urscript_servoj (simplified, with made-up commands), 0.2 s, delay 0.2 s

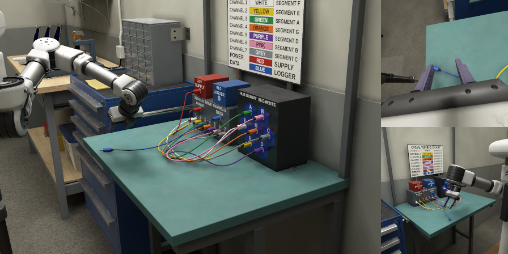R joints -81 112 99 126 96 111 -154, 544 277 92, -29 65 -71, 91 41 1, 50. Torso joints 604. Base. Camera 569 -1188 563, 15 94 -32, 98 -17 -4
servoj([-1.4205, 1.9608, 1.7314, 2.1948, 1.6728, 1.9349, -2.6911])
rq_move(140)
set_torso([0.604])
set_base([0.000, 0.000, 0.0000])

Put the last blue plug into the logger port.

servoj([-1.4081, 1.9520, 1.8345, 2.1670, 1.5635, 1.9185, -2.9164])
set_base([0.000, 0.000, -0.0001])
